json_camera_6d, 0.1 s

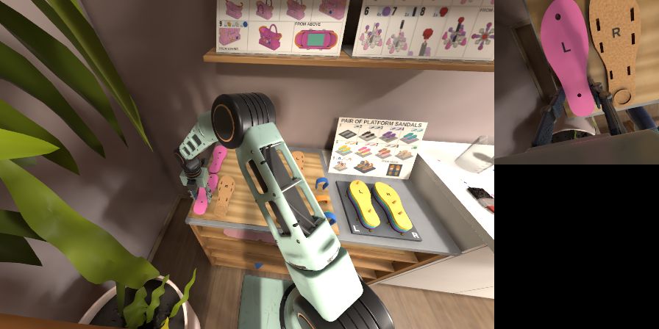R -211 155 791, 0 70 72, 99 8 -8, 55. Base. Camera 714, 0 -70 -72
{"arm": {"position": [-0.211, 0.155, 0.791], "rotation": [0.114, -0.714, 0.691, 0.993, 0.085, -0.077], "gripper": 0.055}, "base": [0.000, 0.000, 0.000]}

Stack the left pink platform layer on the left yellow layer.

{"arm": {"position": [-0.198, 0.139, 0.772], "rotation": [0.114, -0.714, 0.691, 0.993, 0.085, -0.077], "gripper": 0.046}, "base": [0.000, 0.000, 0.000]}
